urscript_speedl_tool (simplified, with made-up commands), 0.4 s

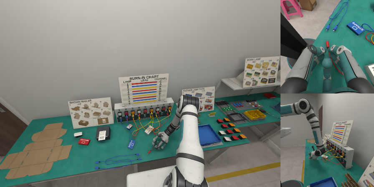R 133 952 411, -66 61 -44, 9 64 76, 20, tips 0 -17 147, 16 -5 147, 10 13 147, 12 -17 93, -16 -5 146. Base. Camera 1010, 0 64 77, 100 0 0

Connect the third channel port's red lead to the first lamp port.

speedl(in_tool([-0.003, 0.016, 0.120, 0.00, -0.02, -0.01]), a=5)
rq_move(222)
set_thumb([0.000, 0.000, 0.000])
set_index([0.000, 0.000, 0.000])
set_middle([0.000, 0.000, 0.000])
set_ring([0.000, 0.000, 0.000])
set_little([0.000, 0.000, 0.000])
set_base([0.000, 0.000, 0.000])
